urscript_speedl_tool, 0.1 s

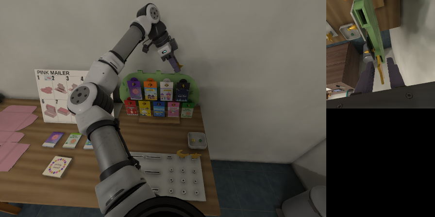R 62 306 581, 51 86 -3, 7 0 100, 26. Base. Camera 1402, 0 69 72, 100 0 0

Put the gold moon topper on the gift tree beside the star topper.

speedl(in_tool([0.000, 0.000, 0.000, 0.00, 0.00, 0.00]), a=5)
rq_move(196)
set_base([0.000, 0.000, 0.00])
